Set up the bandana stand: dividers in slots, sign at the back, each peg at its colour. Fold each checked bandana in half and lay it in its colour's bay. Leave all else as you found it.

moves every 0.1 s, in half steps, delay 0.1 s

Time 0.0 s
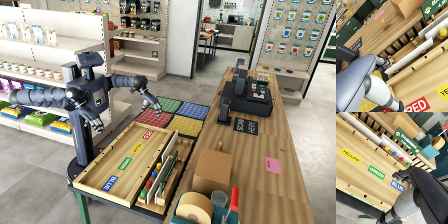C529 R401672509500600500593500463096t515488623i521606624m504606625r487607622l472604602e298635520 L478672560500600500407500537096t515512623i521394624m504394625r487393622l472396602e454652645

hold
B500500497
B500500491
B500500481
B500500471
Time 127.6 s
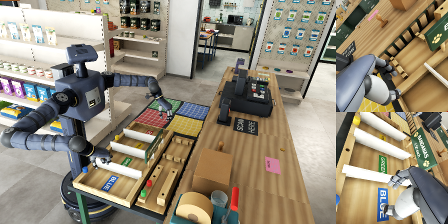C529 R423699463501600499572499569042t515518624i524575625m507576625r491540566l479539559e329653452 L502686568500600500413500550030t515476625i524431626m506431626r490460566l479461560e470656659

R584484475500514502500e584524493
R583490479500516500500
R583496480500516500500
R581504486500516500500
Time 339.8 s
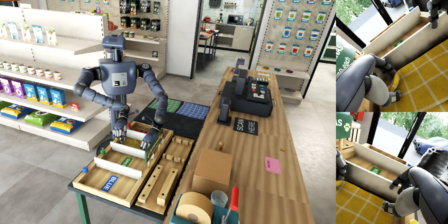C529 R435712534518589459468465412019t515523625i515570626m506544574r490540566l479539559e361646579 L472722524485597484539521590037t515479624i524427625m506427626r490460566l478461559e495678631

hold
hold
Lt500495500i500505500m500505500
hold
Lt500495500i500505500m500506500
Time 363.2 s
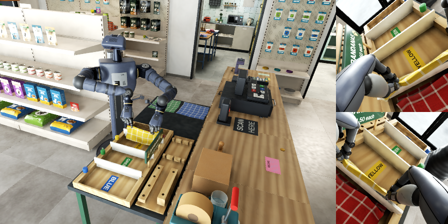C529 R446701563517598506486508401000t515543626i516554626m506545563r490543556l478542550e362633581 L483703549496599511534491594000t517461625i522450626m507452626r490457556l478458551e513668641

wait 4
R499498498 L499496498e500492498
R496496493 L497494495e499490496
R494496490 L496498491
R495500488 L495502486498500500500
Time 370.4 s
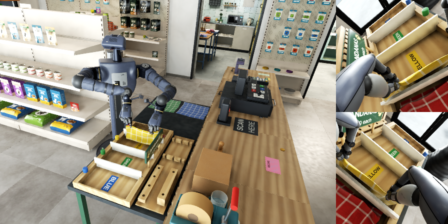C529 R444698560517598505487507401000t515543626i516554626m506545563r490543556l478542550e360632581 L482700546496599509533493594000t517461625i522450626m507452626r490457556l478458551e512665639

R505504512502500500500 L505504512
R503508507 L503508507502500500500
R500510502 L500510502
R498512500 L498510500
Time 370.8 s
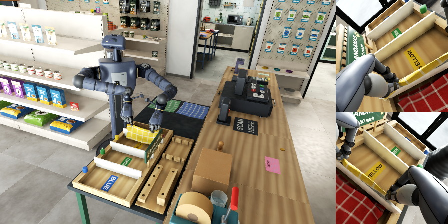C529 R446699563517598506487508401000t515543626i516554626m506545563r490543556l478542550e362632581 L483701549496599510533492594000t517461625i522450626m507452626r490457556l478458551e514666641

R497512497 L499512498
R497512495 L497512495
R496510491 L496508491
R495506486498500500500 L495506486498500500500
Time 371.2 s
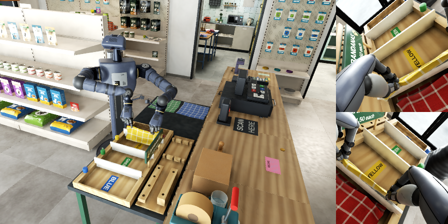C529 R445701563517598506487508401000t515543626i516554626m506545563r490543556l478542550e362634581 L483703548496599511533491594000t517461625i522450626m507452626r490457556l478458551e513667641

R493504484 L494504482
R494502482498500500500 L494504482498500501500
R492502482498500501500 L492502482
R492504482498500501500 L494502482498500501500
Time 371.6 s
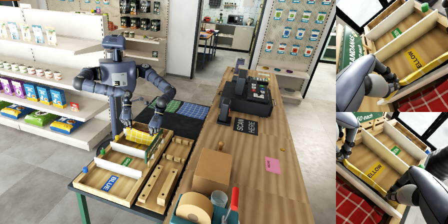C529 R444703559517598505487507401000t515543626i516554626m506545563r490543556l478542550e360635580 L481704545496599509534492594000t517461625i522450626m507452626r490457556l478458551e511667639

R494504482498500500500e498498500 L492502482496500501500
R494504482496500499500e494494501 L494504482
R493506484496500501500 L493506484496500501500
R493508486496500501500 L493508484496500501500
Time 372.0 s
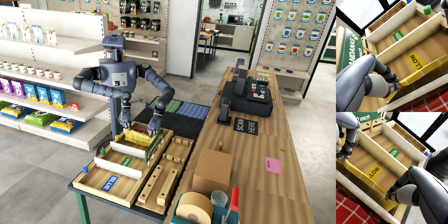C529 R443703555517598503487505401000t515543626i516554626m506545563r490543556l478542550e360635580 L480705541495600508534495594000t517461625i522450626m507452626r490457556l478458551e508667636

R493510484496500501500 L493510484496500501500
R493512484494500501500 L495512486494500501500
R493512486494502501500 L495512486493500503500
R495510488494500501500 L495512486495500503500
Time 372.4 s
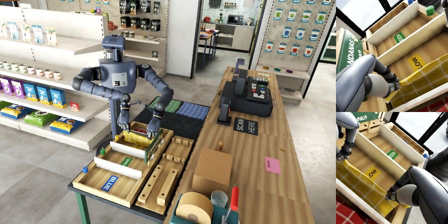C529 R441706552516599499487502401000t515543626i516553626m506545563r490543556l478542550e359636580 L479707537494600504534498594000t517461625i522450626m507452626r490457556l478458551e506669635

R495512486494500501500 L493512484495500503500
R493512486494500501500 L493512486494500501500
R495512488494500501500 L497512487491500502500
R496510491491500502500 L496512489491500502500
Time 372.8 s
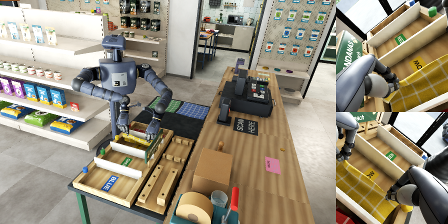C529 R440708549516599495486497401000t515543626i516553626m506545563r490543556l478542550e359637580 L477710534492600500534503594000t517461625i522450626m507452626r490457556l478458551e504671634

R497512493489500502500 L496512491491500504500
R496512493489500502500 L496510493491500504500
R496512491489500502500 L497510493489500504500
R496512491489500502500 L498510491489500504500
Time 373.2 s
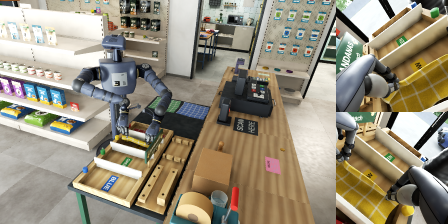C529 R439711546515598488487490401000t515542626i516553626m506545563r490543556l478542550e359639580 L477713532490599494534509594000t517461625i522450626m507452626r490457556l478458551e504673635

R496512493489500502500 L498512491491500504500
R497512495492500500500 L498510491491500502500
R499508496494500501500 L497510495493500503500
R499504496496500501500 L499506498
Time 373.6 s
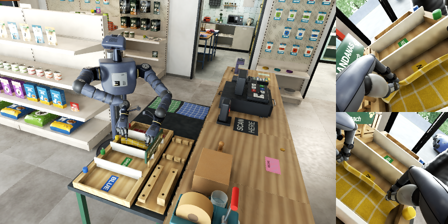C529 R439713544514597481487483402000t515542626i516553626m506545563r490543556l478542550e360640580 L476715530488598487533517593000t517461625i522450626m507452626r490457556l478458551e503676636

hold
L498498500498500500500
L498498500
L500500500
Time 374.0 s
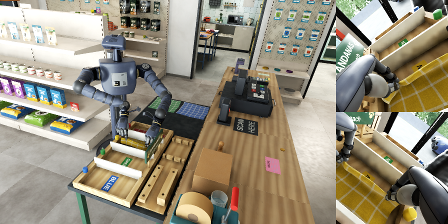C529 R439714544514597479487481403000t515542626i516553626m506545563r490543556l478542550e361641580 L476715529487598485533519592000t517461625i522450626m507452626r490457556l478458551e503677636

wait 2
Rt503527489 Lt501476490
Rt501518493i503484493m500500502r500499502l500499501 Lt500484493i500506497m499505495r500501502l500500501
Rt500500498i500500498m500498504r500499504l501499503 Lt499499497i502494500m499492498r500501504l501502505
Rt500488498i499511499m500498508r500496507l501498507 Lt498509499i501486500m500483500r500502508
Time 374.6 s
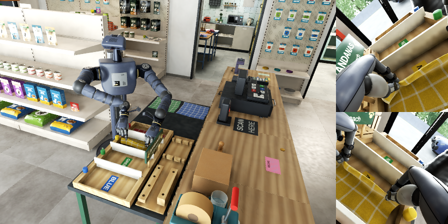C529 R439714544514597479487481403000t515542626i516553626m506545564r490543556l478542551e361641580 L476716529487598484533519592000t517461625i523450626m507452626r490458556l478458551e503678636

Rt500486498i499512499m500499507r500498508l500498505 Lt498512500i500486499m499483500l501502506
Rt500486499i499512500m500501504l500499503 Li500489500r500501505
Rt500494500i499505500m500501503l500500502 Lt500505501m500497500
Li500499500r500500502l500500502
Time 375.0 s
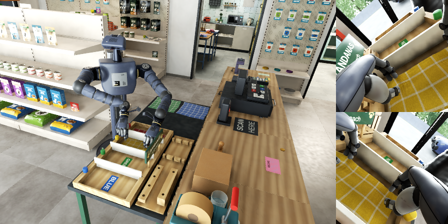C529 R439714544514597479487481403010t515529624i515565625m507543572r490540565l478539557e361641580 L476716529487598484533519592021t515471624i524436625m506434625r490460564l479461558e503678636

Rt500501501l500500502 Ll500500501
Rm500500501 Lt500499500
Rt500501500
Rl501500501
hold
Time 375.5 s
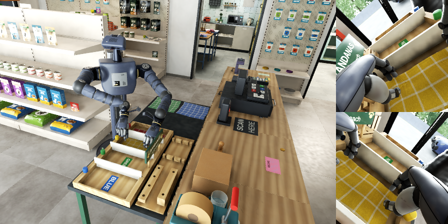C529 R439714544514597479487481403011t515528624i515566625m507543574r490540566l479539560e361641580 L476716529487598484533519592022t515472625i524435625m507434625r490460566l478461560e503678636

R498500500
L499500498
R499502498 L499500496
R499502496 L497502495
R497502493 L497502493
R497502493 L497502493
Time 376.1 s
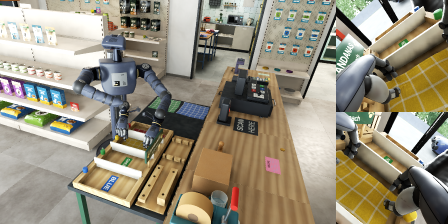C529 R438714543514597479487481403011t515528624i515566625m507543574r490540566l479539560e360641580 L475716528487598484533519592022t515472625i524435625m507434625r490460566l478461560e503677636

R496502493 L497500493
R496500493 L497500495
R497498495e502494500 L497496495
R499494496e504490501 L499492496
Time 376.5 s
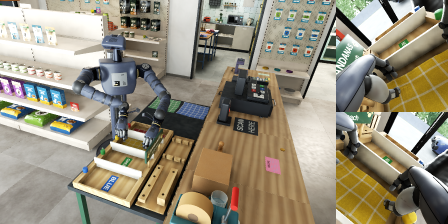C529 R437714542514597479487481403011t515528624i515566625m507543574r490540566l479539560e360641579 L475716527487598484533519592022t515472625i524435625m507434625r490460566l478461560e501677635

R500484498 L499486498
R500478500 L500480502
R501474502 L499474504
R501472504 L501472502
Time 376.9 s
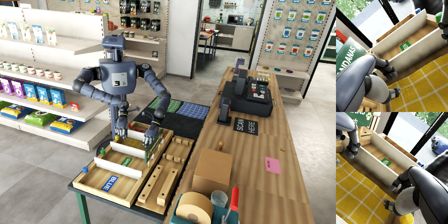C529 R437711541514597479487481403011t515528624i515566625m507543574r490540566l479539560e360639580 L475713526487598484533519592022t515472625i524435625m507434625r490460566l478461560e501676634

R501470504 L501470502
R500472502 L501472502
R500478502 L501478502
R500486502 L501486502
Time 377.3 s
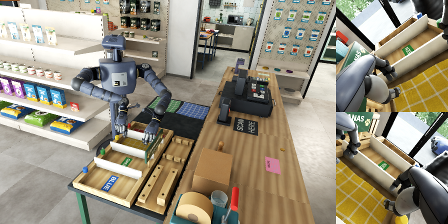C529 R438705542514597479487481403011t515528624i515566625m507543574r490540566l479539560e359636580 L475707527487598484533519592022t515472625i524435625m507434625r490460566l478461560e502673634

hold
R500498500
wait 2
R500492502 L498492501
R497484503 L495484503e506488499
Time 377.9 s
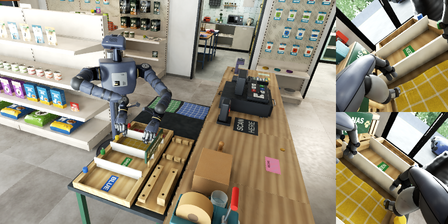C529 R438704542514597479487481403011t515528624i515566625m507543574r490540566l479539560e358635580 L475706527487598484533519592022t515472625i524435625m507434625r490460566l478461560e503673634

R495472505 L495472505
R494462507t500494500i500505500e491474504 L494462509t500505500i500496500m500496500
R494454507t500486500i500513500e490468506 L495454511502498500500t500513500i500487500m500487500
R498450508502498500500t500483500i500516500e488470505 L501450515504494501500t500517500i500483500m500483500
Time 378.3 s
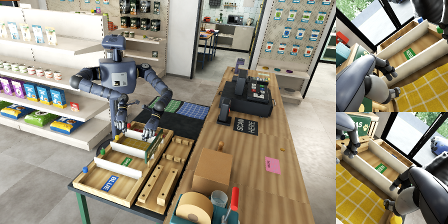C529 R437699543514597479487481403013t515527624i515567625m507544574r490540566l479539560e357632580 L474700528487598484533519592024t515472625i524434625m507434625r490460566l478461560e505670634

R507454506504494499500e488474505 L510452519505490503500
R514460501506492499500 L519458523505486503500
R521466497506490499500 L529464525507482504500
R525470498509488498500 L533468526509480504500
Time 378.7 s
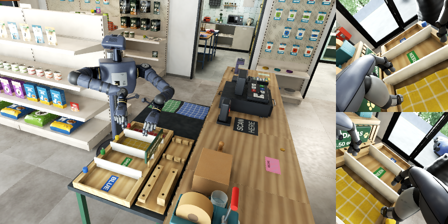C529 R438689544515597482490484402037t515511624i515583625m507544574r490540566l479539560e355626582 L476690532486598486526517595056t515489625i524417625m507417625r490460566l478461560e509666636

R528470496509488498500 L534468529509480504500
R528470496509488498500 L534466529509480504500
R528470496509486498500 L534468529509480504500
R526470496508488500500 L537470527509480504500
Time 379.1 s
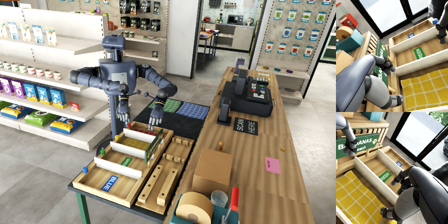C529 R444683544517598490499490401038t515511624i515583625m507544574r490540566l479539560e356625582 L483683538485598490511511599057t515489625i524417625m507417625r490460566l479461560e514663640

R528470494508488500500 L535468527509480504500
R528472496509488498500 L535468527512480503500
R523474497507488497500 L531472526510480502500
R519478496504490499500 L526476522507484504500
